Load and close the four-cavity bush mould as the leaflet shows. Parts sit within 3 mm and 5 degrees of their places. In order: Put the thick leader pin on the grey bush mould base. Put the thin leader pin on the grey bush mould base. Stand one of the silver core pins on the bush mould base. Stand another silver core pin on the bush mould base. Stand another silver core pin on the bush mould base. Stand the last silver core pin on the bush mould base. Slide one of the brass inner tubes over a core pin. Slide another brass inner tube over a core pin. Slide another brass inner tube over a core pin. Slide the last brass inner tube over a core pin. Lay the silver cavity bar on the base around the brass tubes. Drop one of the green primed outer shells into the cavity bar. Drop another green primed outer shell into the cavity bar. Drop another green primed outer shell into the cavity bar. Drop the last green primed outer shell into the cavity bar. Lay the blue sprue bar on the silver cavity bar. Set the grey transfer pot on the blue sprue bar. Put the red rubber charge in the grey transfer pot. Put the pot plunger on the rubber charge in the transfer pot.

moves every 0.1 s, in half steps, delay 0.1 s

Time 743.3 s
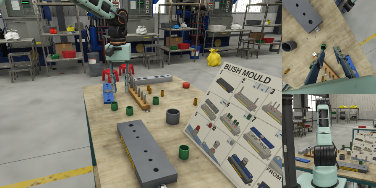C522 R477573453500600500400500507038e421473394

B511534493
B511535492
B511536491
B512538491
B513539491
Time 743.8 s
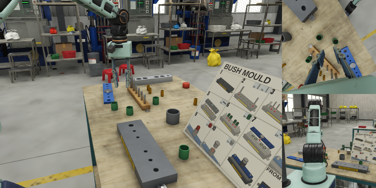C522 R478573469500600500401500510038e420473412

B513539491
B512539491
B512540490
B512540490
B512539491
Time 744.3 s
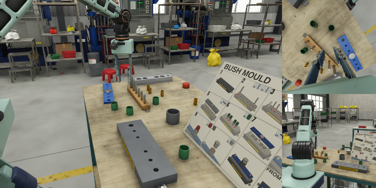C522 R479573487500600500401500514038e419473432

B512537492
B512536492
B511536491
R500500500 B511535492
B510532492
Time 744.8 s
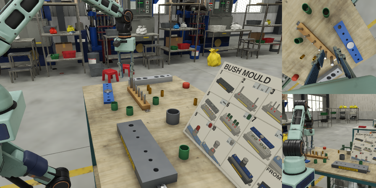C522 R481574505500600500401500517038e419473451

B510530493
B509528493
B508525494
B507523495
B506520496
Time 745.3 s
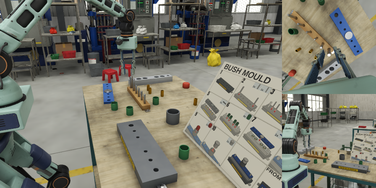C522 R483573518500600500402500519038e420473465

B505517496
B504513497
B503510497
B502507498
B501505499
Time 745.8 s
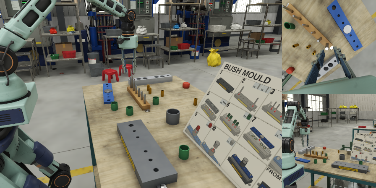C522 R484573524500600500402500521038e420473472

hold
hold
hold
hold
hold
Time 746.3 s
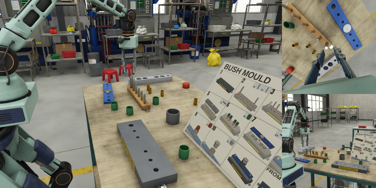C522 R484573525500600500402500521038e420473472

R507508490
R512518482
R511534484
R506546493
R502546499
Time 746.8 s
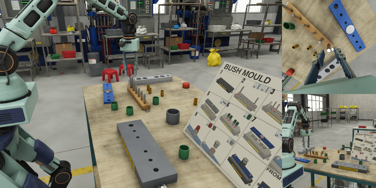C522 R485580522500600500402500521038e422474472

R499534498
R500516500
R500506500
hold
R500500500500500500471
hold
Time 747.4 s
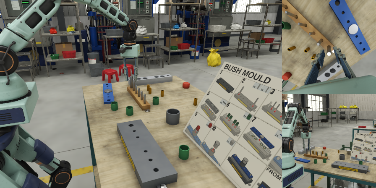C522 R485585522500600500402500521038e423476473

hold
hold
hold
hold
hold
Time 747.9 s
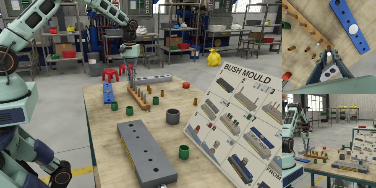C522 R485585522500600500402500521017e423476473

hold
R500480500
R499458498
R499428494
R501408487
R502400469
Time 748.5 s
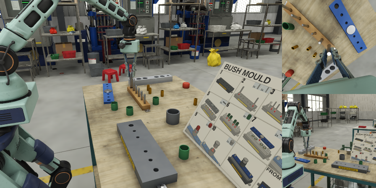C522 R485574521500600500402500521017e420471469

R501408447
R503426422
R504450404498500501500
R504474395
R505492391
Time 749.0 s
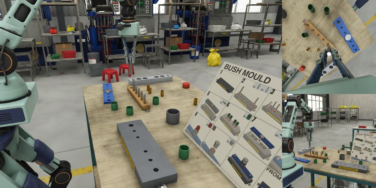C522 R486554502500600500402500521017e413461456

R505506387
R504514385
R505520391
R504524394
R505528391
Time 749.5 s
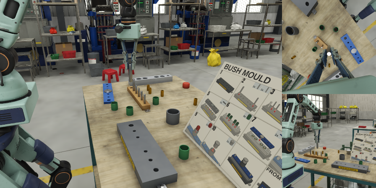C522 R487558472500600501402500521017e409456445

R505528391
R505530391
R505530391
R504528389
R504528389
